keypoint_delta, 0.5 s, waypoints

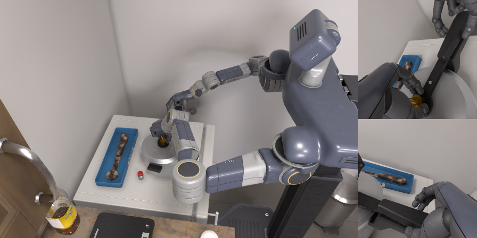R -34 888 980, -26 92 -29, -94 -17 31, 37, tips 15 21 125, 24 73 125, 7 73 126, -10 43 56, -22 42 51. L -82 882 815, -1 100 0, 64 1 -77, 22, tips 17 -27 124, 22 -59 122, 6 -70 125, -10 -43 56, -22 -41 51. Base. Camera 1894, -1 68 73, 100 2 0

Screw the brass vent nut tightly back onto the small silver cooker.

R500500499507501498493499503t500496499i500502500m500504500r500497508l501498507 L494500498532500500474501497t498510501i501484503m501494500r500503508l501502506 B500500500
